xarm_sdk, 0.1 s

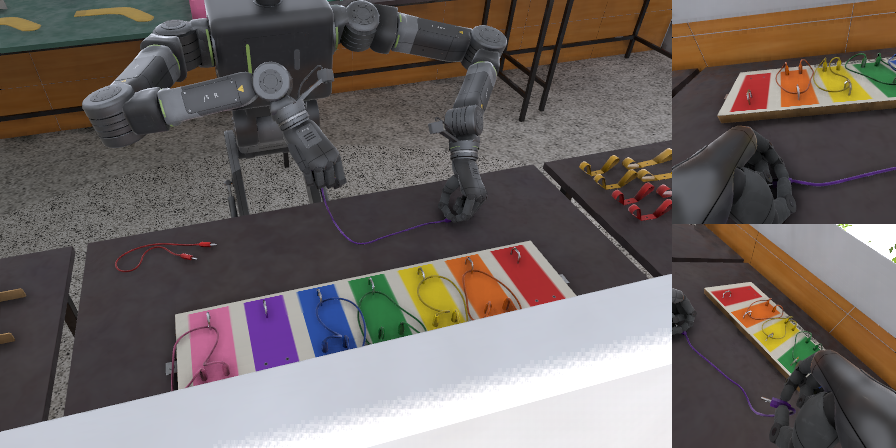R 510 24 146, -6 16 -98, 94 34 0, 0, tips 18 34 106, 19 55 108, 7 44 66, -10 41 59, -21 40 54. L 525 288 6, 14 -48 -87, -96 -27 0, 0, tips 18 -39 106, 19 -51 107, 7 -44 69, -10 -41 61, -21 -40 55. Base. Camera 1313 -176 748, -74 19 -65, 27 96 -1
right.set_servo_cartesian([509.5, 23.8, 146.0, 179.9, -9.9, 109.6])
right.set_gripper_position(3)
right.move_thumb(18.1, 34.4, 106.2)
right.move_index(19.3, 55.5, 108.0)
right.move_middle(6.5, 43.9, 66.5)
right.move_ring(-10.0, 41.3, 59.4)
right.move_little(-21.2, 40.5, 53.6)
left.set_servo_cartesian([525.3, 287.6, 6.0, -179.8, -30.0, -74.5])
left.set_gripper_position(0)
left.move_thumb(17.7, -39.5, 105.9)
left.move_index(19.3, -50.6, 107.3)
left.move_middle(6.7, -43.7, 68.5)
left.move_ring(-9.7, -41.2, 60.9)
left.move_little(-21.4, -40.0, 55.0)
base.move(0.0, 0.0, 0.0)

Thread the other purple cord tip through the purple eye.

right.set_servo_cartesian([509.1, 24.0, 146.1, 179.9, -10.0, 109.7])
right.move_thumb(18.1, 36.4, 105.2)
right.move_index(19.7, 52.4, 106.2)
right.move_middle(6.6, 43.9, 66.6)
right.move_ring(-10.1, 41.2, 59.5)
right.move_little(-20.7, 40.6, 53.7)
left.set_servo_cartesian([524.0, 287.6, 3.2, -179.9, -29.9, -74.4])
left.move_thumb(17.3, -41.8, 105.1)
left.move_index(20.3, -46.6, 105.3)
left.move_middle(6.6, -43.7, 68.8)
left.move_ring(-9.8, -41.3, 61.1)
left.move_little(-21.5, -40.2, 55.3)
